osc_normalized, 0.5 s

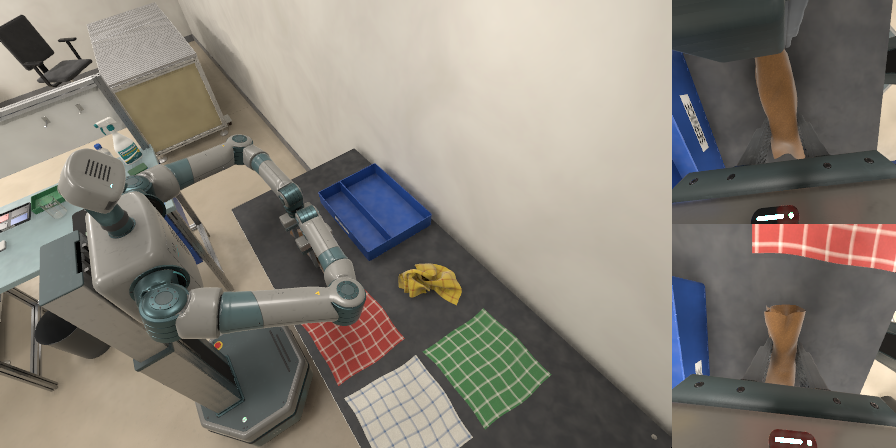R 519 -55 43, 0 0 -100, -100 0 0, 39. L 515 76 43, 0 0 -100, -100 0 0, 44. Base. Camera 322 -797 1150, 23 60 -77, 85 -50 -13

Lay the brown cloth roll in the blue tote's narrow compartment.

[0.000, 0.001, 0.006, 0.000, 0.000, 0.000, 0.47, 0.000, 0.001, 0.008, 0.000, 0.000, 0.000, 0.38, 0.000, 0.000, 0.000]
